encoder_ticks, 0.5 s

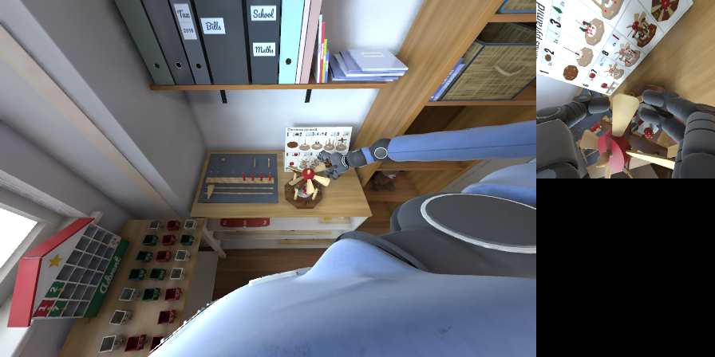R joints 56 90 -96 117 -15 -25 -100, 608 -587 208, 59 4 -81, -76 -29 -58, 45, tips 0 -34 159, 15 33 161, -15 33 160. Torso joints 931. Base. Head -23 53. Camera 122 -40 978, 55 -23 -80, -39 -92 0
2686,3068,954,3380,1879,1768,907,45,0,-34,159,15,33,161,-15,33,160,931,0,0,2048,1785,2652

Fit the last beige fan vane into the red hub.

2762,3001,1039,3393,1590,1750,999,46,0,-34,159,15,33,160,-15,33,160,931,0,0,2049,1787,2651
